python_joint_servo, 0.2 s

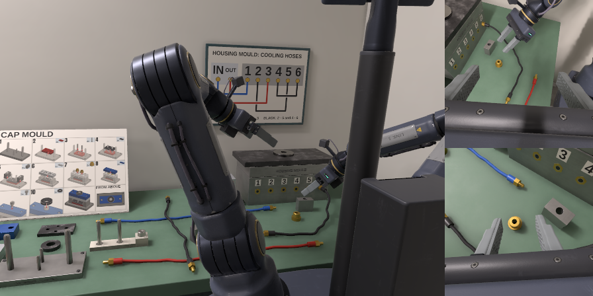R joints 71 24 75 124 142 -21 -17, 452 -187 113, 51 42 -75, 64 -77 0, 46. L joints -24 -5 -8 110 35 60 103, 355 38 319, 15 -81 -56, -98 -20 3, 110. Torso joints 529. Base. Camera -525 389 526, 93 -26 -25, -26 -97 4
right.servo_j([1.244, 0.415, 1.312, 2.169, 2.477, -0.373, -0.296])
right.gripper.move(0.046)
left.servo_j([-0.425, -0.090, -0.139, 1.922, 0.609, 1.043, 1.795])
left.gripper.move(0.110)
torso.move(0.529)
base.move(0.000, 0.000, 0.000)

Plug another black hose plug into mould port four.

right.servo_j([1.219, 0.460, 1.386, 2.223, 2.469, -0.412, -0.342])
